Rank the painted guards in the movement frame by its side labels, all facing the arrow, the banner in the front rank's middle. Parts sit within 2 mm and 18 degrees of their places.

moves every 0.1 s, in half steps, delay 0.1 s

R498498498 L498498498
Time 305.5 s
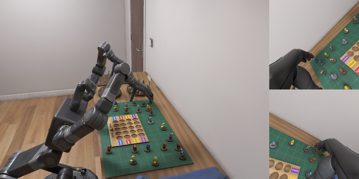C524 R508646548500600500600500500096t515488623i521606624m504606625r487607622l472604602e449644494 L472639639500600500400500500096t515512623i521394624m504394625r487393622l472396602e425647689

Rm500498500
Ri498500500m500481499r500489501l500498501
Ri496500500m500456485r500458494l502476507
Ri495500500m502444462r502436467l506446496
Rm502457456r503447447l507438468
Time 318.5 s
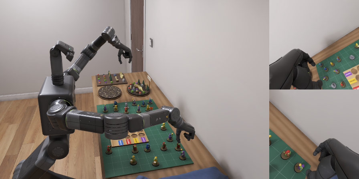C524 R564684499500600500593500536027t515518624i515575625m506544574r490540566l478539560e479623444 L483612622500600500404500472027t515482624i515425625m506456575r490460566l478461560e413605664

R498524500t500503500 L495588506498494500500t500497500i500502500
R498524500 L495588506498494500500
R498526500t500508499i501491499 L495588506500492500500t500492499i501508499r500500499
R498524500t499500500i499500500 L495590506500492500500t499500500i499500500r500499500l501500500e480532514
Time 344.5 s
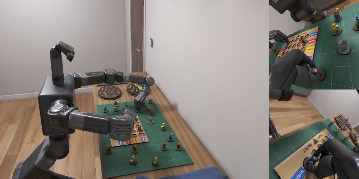C524 R474705544499600505449495586005t515532624i516560625m506544569r490541561l479540556e483630451 L506705629500600500571500570005t515468625i516440626m507457574r490460566l478461559e452643639

R498496496502500498500 Lt500494498i500505498r500500497
R496490496505500492500 Lm500500497l500500498
R494484495508500485500
R492484495512500479500
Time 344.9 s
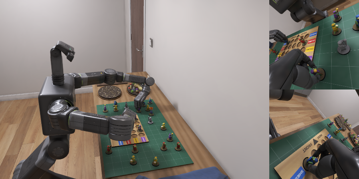C524 R473704544504600508449495586005t516531624i516559625m506544569r490541561l479540556e482628449 L506706629500600500572500570004t515468624i516440625m507456571r490460563l479461557e452643639

R492488495514500477500t500504499e488476483
R492492495512500481500e489480485 Lt501495499m500500499r500499499l500499499
R494496497507500489500
hold
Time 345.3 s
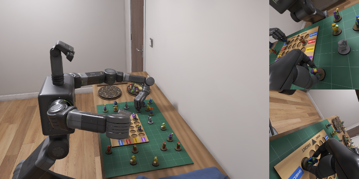C524 R473702543515598515448495585005t516531624i516559625m506544569r490541561l479540556e481625446 L506705629500600500572500570004t515468624i516440625m507456570r490459562l479460556e452643639

hold
hold
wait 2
R496498500
hold
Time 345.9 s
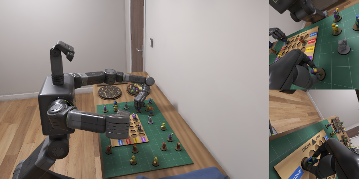C524 R473702543516597516448495585005t516531624i516559625m506544569r490541561l479540556e480625446 L506706629500600500572500570004t515468624i516440625m507456570r490459562l478460556e452643639

hold
hold
R498504502504500502500
R500510502506500505500
R496512500503500506500
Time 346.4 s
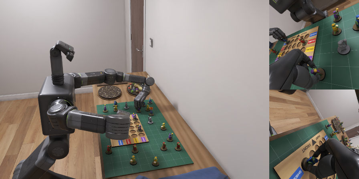C524 R473703544514597517448493585005t516531624i516559625m506544569r490541561l479540556e480627445 L506706629500600500571500570004t515468624i516440625m507456570r490459562l478460556e452643639

R494506497499500506500
R498504500492500515500
R506504503488500523500
R509506507485500525500
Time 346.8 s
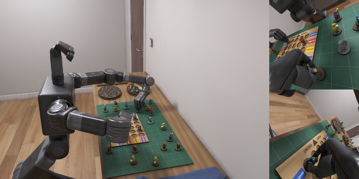C524 R472705544507599515449491585005t516531624i516559625m506544569r490541561l479540556e481629445 L506706629500600500572500570004t515468624i516440625m507456570r490459562l478460556e452643639

R507504507488500521500
R504502504
R500500500498500504500
R498498498
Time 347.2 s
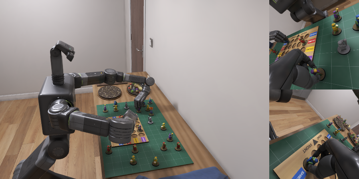C524 R473706545496600508450491586005t516531624i516559625m506544569r490541561l479540556e483632449 L506706629500600500572500570004t515468624i516440625m507456570r490459562l478460556e452643639

hold
Rt499504499
Rt499502500i500498500 L498492498
Rt501500500i500499500 L498480498
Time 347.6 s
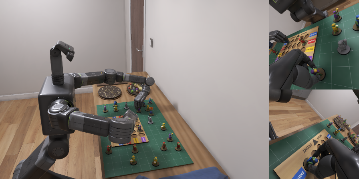C524 R473706544496600508450491586005t515531624i516559625m506544569r490541561l479540556e483632449 L506705629500600500572500570004t515468624i516440625m507456570r490459562l478460556e452643639

Rt501499500i500501500 L497460494498498500500
Rt501498500i500502500 L495440485498492498500
R498492500t500498500i500503500 L493422469496484498500e479460532
R498482500t500497500i500503500e500486500 L491404453496476496500e472450539
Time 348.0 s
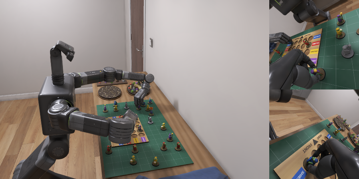C524 R473705544496600508450491586008t516529625i516561625m506544569r490541561l479540556e483632449 L506695626501600499568500573004t515468624i516440625m507456570r490459562l478460556e450638643

R501462490t499492500i499509500m500500502r500500502l500500501e493476487 L486414436495468493500
R507440475500498500500t499492500i499511500l500500502e484470474 L485442424493462491500
R517436451498496498500m500500502 L484474418493458489500
R530448425496494498500m500500502r500500502l500500502 L484490414493458489500
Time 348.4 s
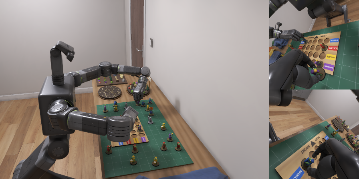C524 R474697541496600508449491586020t515522625i515570626m506544571r490541563l479540557e481628447 L504684615506600497552500586004t515468624i516440625m507456570r490459562l478460556e444632650

R540468400494492497500m500500502 L484496414493458489500
R548486380494490497500m500500502r500500502l500499501e449504429 L486500414495458489500e469498525
R551496370494490497500m500500502e446506432 L486520416495458487500e476500520
R551498368494488497500r500499501l500499501e448506440 L487552424495462489500
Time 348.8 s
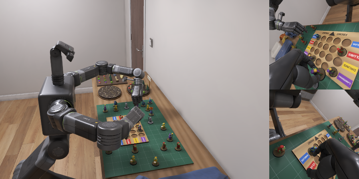C524 R484692518498600504444495583023t515521625i515573625m506543573r490541565l479539559e470628430 L502684596516599497522499597004t515468624i516440625m507456570r490459562l478460556e436632657

R549504374494490497500e454506453 L488578440497470492500
R546512384494490497500 L492582457499478494500
R536520405494492497500 L495566473499488494500
R525524432494494497500 L495544487
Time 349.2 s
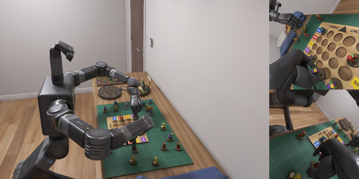C524 R493694495499600502439498579023t515521625i515573625m506543574r490540566l478539560e462630422 L500698587520598499506500600004t515468624i516440625m507456570r490459562l478460556e435637658

R514518459 L496522498
R506508482 L498508502
hold
hold
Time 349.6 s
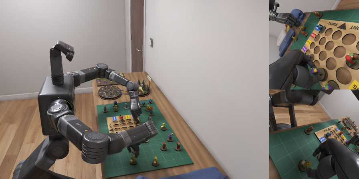C524 R495697490500600500438500578023t515521625i515573625m506543574r490540566l478539560e461631421 L500701586521598499506500600004t515468624i516440625m507456570r490459562l478460556e435638658

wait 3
R498498504
L498498502500498500500
hold
hold
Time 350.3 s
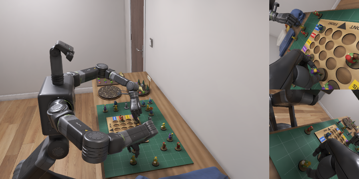C524 R495697490500600500438500578023t515521625i515573625m506543574r490540566l478539560e461631421 L500701586521598499506500600004t515468624i516440625m507456570r490459562l478460556e435638658

hold
R498512500500506500500t500506500i500494500 L498506502
R498526500500510500500 L498514502498500500500
R498536500500510500500t500506500i500494500 L496514502498500502500
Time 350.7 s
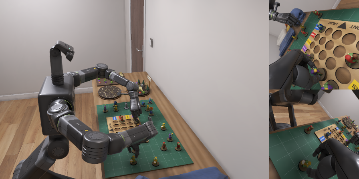C524 R496698490500600500439500580019t515523625i515571626m506543574r490540566l478539560e461631421 L500702587521598499505500600004t515468624i516440625m507456570r490459562l478460556e435639658

R498534500500506500500t500505500i500494500 L494506501499500506500
R498526500t500505500i500494500 L500502502500500516500
R498518500t500505500i500494500 L508504501501500526500
Rt500505500i501494500 L512504499501500528500
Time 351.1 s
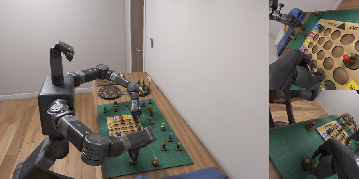C524 R495705490500600500442500582009t515530625i515564626m507543574r490540566l478539560e461633421 L500704587514599498505501600004t515468624i516440625m507456570r490459562l478460556e436640657

Rt500505500i501494500 L510504499502500522500
R498498502t500501499i500498499 L504502500501500514500
Rt501504498i501495498m500500499r500501499l500501499
Rm500500497r500500498l501501498
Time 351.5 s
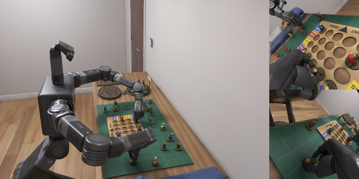C524 R496705490500600500442500582006t515531624i515561626m506544574r490540566l478539560e461634421 L501705587500600499505501600004t515468624i516440625m507456570r490459562l478460556e442641651

Rt501506499i501495499r500500497l501500497
Rm500500497l500500497
R498490502 Lt499497500i500503500
R498480502t500505499m500500498r499501498 Lt499500500i500500501
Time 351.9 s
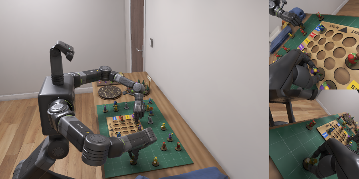C524 R496705490500600500442500582005t515532625i516560626m507544571r491540563l479539557e461634421 L501705587500600499505501600004t515468624i516440625m507456570r490459562l478460556e442641651

R497462510500502498500e500482500 Lt500501500i500499500
R497442526500506498500 Lt501502499i500498499e502494500
R497426552502510496500 L498492500t501502500i500498499
R496420582505512494500 L498478500t500503500i499497500
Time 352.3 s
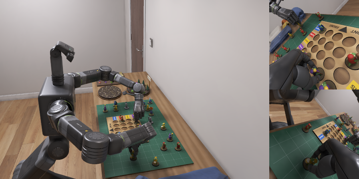C524 R496698493501600500444500583005t515532625i516560626m507544569r490541561l478540556e461631421 L501705587500600499505501600007t515469624i516439625m507456569r490459562l478460556e442641651

R493438608505516492500 L501462508500498500500t500508500i500491500m500500502r500500502l500500501
R491466626505520490500 L508442523t500509500i500489500l500500502
R492490636505524490500e554476560 L519438546500494500500i500491500m500501503
R492498640505524488500e557474570 L531452569500492498500t500504500m499500502r499500502l500500502
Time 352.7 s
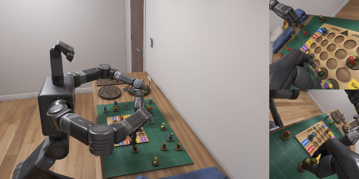C524 R495688518507600503456500590005t515532625i516560626m507544569r490541561l478540556e469625430 L503696590500600499503501600021t515478624i515428625m507457571r490459564l478460557e441637653

R492498642505522488500e560466584 L541474591500488500500m499500503
R492500642505522488500e559462596 L548488607500486500500
R492508636505522488500e554458608 L553496616502486500500r500501501l501501501
R494524624505522488500e547464615 L554498620502486500500
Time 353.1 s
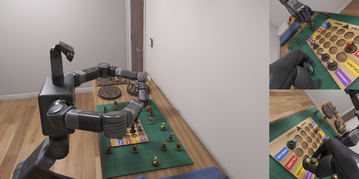C524 R494688542514599504469501595005t515532625i516560626m507544569r490541561l478540556e478620443 L511693607500600499496501600023t515479624i515427626m506457574r490459565l478460559e440636654

R494544598505518490500e536476604 L549502611502486500500
R497558570505512492500 L546508599502488498500
R496558540503506494500 L536518578502490500500
R498542516 L527518555502494500500
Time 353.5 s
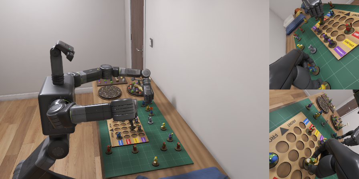C524 R493698561520598504479500598005t515532625i516560626m507544569r490541561l478540556e486616466 L522695631500600499486501599023t515480624i515427626m506457574r490460566l479461559e446639647

R500524502 L515514532502496500500
L505508513
hold
hold
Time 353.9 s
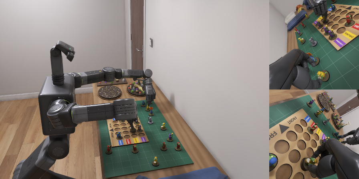C524 R493701561520598504479500598005t515532625i516560626m507544569r490541561l478540556e487617467 L524697635500600499485500599023t515480624i515427626m506457574r490460566l479461559e450640643

hold
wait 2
R498498496t501505499 L498496496
R498498496
R498498496
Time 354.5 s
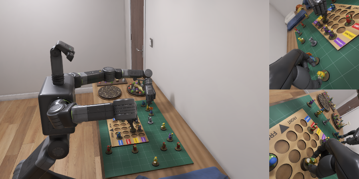C524 R493701561520598504479500598005t515532625i516560626m507544569r490541561l478540556e487617467 L524697635500600500485500599023t515480624i515427626m506457574r490460566l479461559e450640643

hold
hold
hold
R498506498 L498510498500498500500t500495500i500505500
R496514498 L498526498
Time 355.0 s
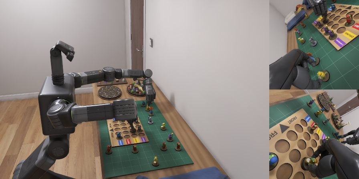C524 R494702561520598504479500598005t515532625i516560626m507544569r490541561l478540556e487617467 L524697635500600500484500599022t515479624i515427626m506457574r490460566l479461559e450641643

R494514497e502500504 L496536498500498500500t500495500i500506500
R494508497500502504500 L496534498t500496500i500506500
R500504498498502516500 L496524498t500496500i500506500
R506504501495502526500 L498518498t500496500i500506500
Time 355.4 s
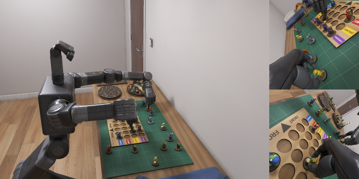C524 R493704561517599504480500598005t515532625i516560626m507544569r490541561l478540556e487619468 L524704635500600500483500599012t515473624i516434626m506457574r490460566l479461559e451644641

R512504501495500528500 Lt500496500i500506500
R508504501496498524500 L498500496t499496500i500506500
R504502498 Lt499496500i500506500
R500500498499500506500 Lt500495500i501507500
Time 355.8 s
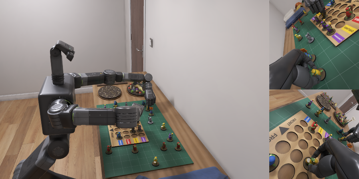C524 R494705561501600501479499598005t515532625i516560626m507544569r490541561l478540556e488627467 L524705635500600500483500599006t515469625i515440626m506457574r490460566l479461559e451645641

Lt501497499i501505498m500500499
Lt501496499m500500497r500500498l500500498
Lr500500497
Rt501503499i500497499 L498492498i500503499m501500497l500500497
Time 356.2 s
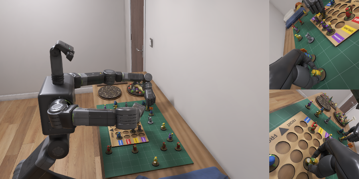C524 R494705561500600501480499598005t515532625i516560626m507544569r490541561l478540556e488628467 L524705635500600500483500599005t515469625i516442625m506456572r490460564l479461558e451645641

Rt499500500i500499500 L498480498m500500497r500499498l500499498
Rt500499500i500501500 L496460496500492498500
Rt500498500i500502500 L491440491502482498500e458460558
R498494500t500498500i500503500e500488502 L481424486502468498500
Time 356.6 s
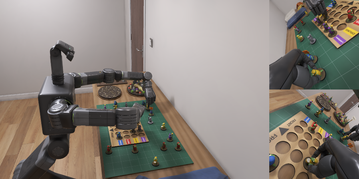C524 R494705561500600501480499598007t515531625i516562626m507544569r490541561l478540556e488628467 L524699634500600500478500598005t515469625i516441626m506456570r490459562l478460556e447641647

R498484500t500497500i500503500e500484504 L476416478500456496500
R498472498t500492500i499508500m500500502r500500502l500500501e498482500 L473416471500446496500
R503458492500498500500t500490500i499510500l500500502 L467438465502434496500
R511442487500494500500t500493500m500499503r500499503l501499502 L464466460502424496500e421446548
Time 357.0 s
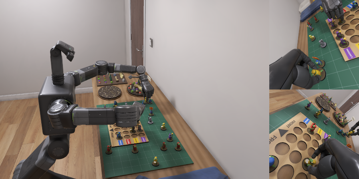C524 R494701561500600501479500598017t515524625i515569626m507544571r490541563l478539557e488624466 L519685630502600503446499584005t515469625i516441626m506456570r490459562l478460556e431630661

R520448480500492500500m500500502r500500502l501500502 L464486458503424494500e439444532
R525462474500490500500m500500502r500500502e497498490 L468492461501430494500e456444516
R527478471500488500500m500501502l500500501e498514484 L472498463500436496500
R531486467500486500500r500500501l500500501e498520482 L471500465502438498500e490468499
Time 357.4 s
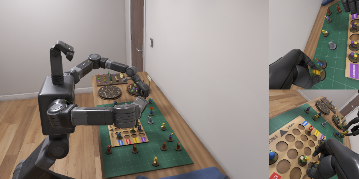C524 R499693556500600500473500596023t515521625i515574626m507543573r490541565l479539559e487624462 L513683623503600506413500549005t515469625i516442626m506456570r490459562l478460556e422619665

R534492465500484500500 L473498465502438500500e500492498
R536498463500484500500 L473498467504436500500e508516501
R540498460500480500500 L471496467504428498500e527514489
R549498453500478500500 L468494461506416499500e547494473
